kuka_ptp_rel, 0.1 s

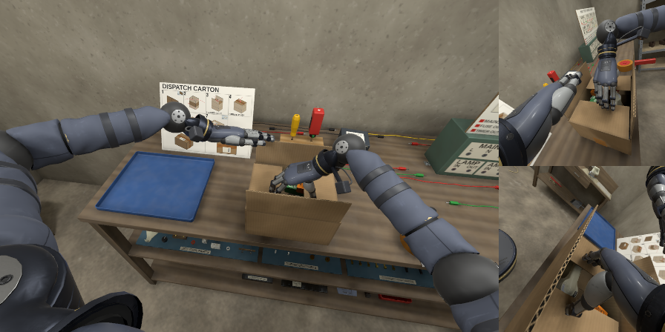R joints 60 6 -60 63 82 -77 -60, 542 71 153, 1 0 -100, -25 97 0, 96, tips 15 -10 122, 21 106 124, 4 107 125, -13 107 122, -28 102 103. L joints 72 69 -82 103 113 -35 -16, 533 224 253, -2 -40 -92, -78 58 -23, 30, tips 55 -104 74, 27 -144 97, 5 -154 102, -18 -145 98, -40 -123 85. Torso joints 781. Base. Head 23 46. Camera 123 32 695, 64 28 -71, 40 -92 0

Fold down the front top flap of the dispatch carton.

R: PTP_REL {A1 0.01, A2 -0.05, A3 -0.01, A4 -0.09, A5 0.00, A6 0.01, A7 -0.03}
L: PTP_REL {A1 -1.27, A2 -2.93, A3 1.32, A4 -4.24, A5 1.82, A6 0.66, A7 -1.27}
